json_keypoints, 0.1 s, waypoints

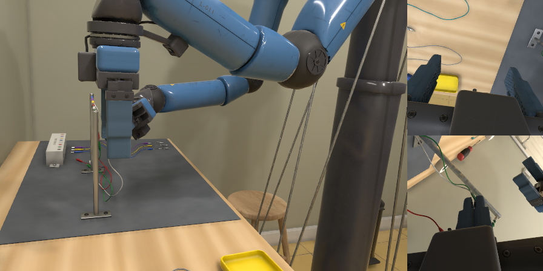R 570 48 146, 50 84 -22, -65 53 54, 5. L 589 275 199, 0 0 -100, 0 -100 0, 94. Base. Camera 634 747 319, -34 -91 -23, -94 33 6
{"right": {"points": [510.5, -52.1, 172.2, 578.2, 42.0, 138.8, 562.2, 55.0, 152.2]}, "left": {"points": [589.0, 275.4, 318.8, 589.1, 218.5, 198.7, 589.3, 332.5, 198.8]}, "base": [0.0, 0.0, 0.000]}

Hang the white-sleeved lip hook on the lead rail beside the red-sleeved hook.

{"right": {"points": [510.2, -52.1, 173.5, 583.9, 36.8, 134.6, 556.2, 59.8, 158.3]}, "left": {"points": [588.7, 275.4, 319.1, 588.8, 218.5, 199.1, 589.0, 332.5, 199.1]}, "base": [0.0, -0.3, 0.000]}
